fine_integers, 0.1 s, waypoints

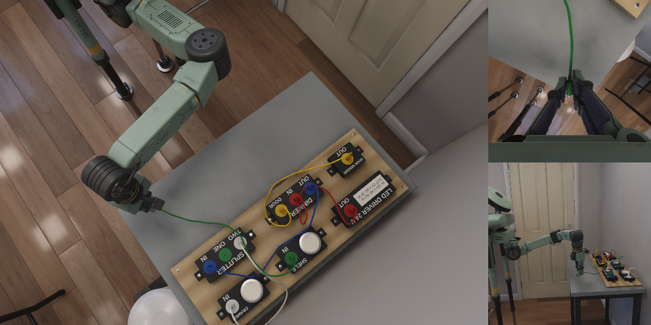R 717 -267 89, 7 3 -100, 49 -87 0, 11. Base. Camera 983 -157 1011, -21 16 -96, 60 80 0
71694,-26740,8882,-30205,-7953,-1184,1065,0,0,0

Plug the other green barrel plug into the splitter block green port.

77344,-24621,16545,-29501,-5829,-6067,0,-31,26,-5
